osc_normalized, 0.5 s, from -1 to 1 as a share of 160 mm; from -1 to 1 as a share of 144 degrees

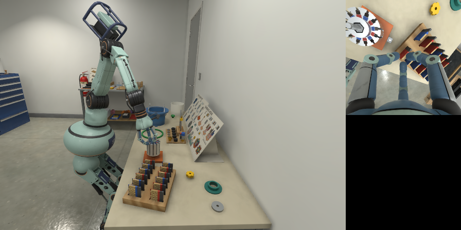R 350 -325 172, 30 -6 -95, 2 -100 7, 16, tips 0 -18 144, 13 8 143, -13 7 143. Base. Camera 407 -1137 612, 7 94 -33, 100 -6 5

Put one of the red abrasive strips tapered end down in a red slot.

[-0.029, -0.224, -0.409, 0.023, -0.047, -0.090, 0.58, 0.000, -0.005, 0.002, -0.006, -0.006, 0.000, -0.004, 0.000, -0.001, 0.000, 0.000, 0.000]
